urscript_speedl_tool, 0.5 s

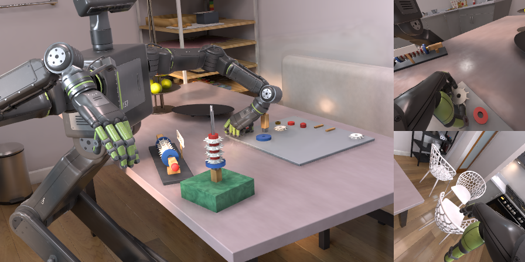R -199 337 951, 0 100 0, 76 0 -65, 96, tips 15 -12 123, 21 106 124, 4 106 125, -13 107 122, -28 104 102. L 113 594 1794, -9 90 42, 98 1 20, 29, tips 16 -17 107, 16 -77 108, 6 -44 74, -10 -40 66, -21 -39 59. Base. Camera 604, -2 30 95, 100 8 0

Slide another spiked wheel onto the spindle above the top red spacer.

speedl(in_tool([0.000, 0.000, 0.000, 0.00, 0.00, 0.00]), a=5) # right
rq_move(0) # right
set_thumb([0.000, 0.000, 0.000]) # right
set_index([0.000, 0.000, 0.000]) # right
set_middle([0.000, 0.000, 0.000]) # right
set_ring([0.000, 0.000, 0.000]) # right
set_little([0.000, 0.000, 0.000]) # right
speedl(in_tool([0.000, 0.000, 0.001, 0.00, 0.00, 0.00]), a=5) # left
rq_move(201) # left
set_thumb([0.000, -0.010, 0.000]) # left
set_index([0.001, 0.004, 0.001]) # left
set_middle([0.000, 0.000, 0.000]) # left
set_ring([0.000, 0.000, 0.000]) # left
set_little([0.000, 0.000, 0.000]) # left
set_base([0.000, 0.000, 0.000])
